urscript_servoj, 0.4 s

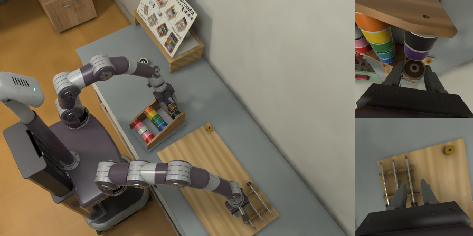R joints 40 59 -6 79 -20 29 -112, 482 -595 100, 15 -35 -93, -99 0 -16, 38. L joints -7 12 54 69 52 44 -116, 497 9 153, 13 -57 -81, 99 12 8, 55. Torso joints 642. Base. Camera 86 -603 1548, 26 35 -90, 83 -55 2
servoj([0.7041, 1.0261, -0.1021, 1.3860, -0.3504, 0.5031, -1.9605]) # right
rq_move(153) # right
servoj([-0.1270, 0.2167, 0.9347, 1.2091, 0.9112, 0.7669, -2.0275]) # left
rq_move(107) # left
set_torso([0.642])
set_base([0.000, 0.000, 0.0000])

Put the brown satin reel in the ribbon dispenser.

servoj([0.7044, 1.0256, -0.1019, 1.3868, -0.3504, 0.5025, -1.9605]) # right
servoj([-0.1420, 0.2697, 0.9788, 1.1711, 0.9693, 0.7203, -2.0899]) # left
rq_move(131) # left
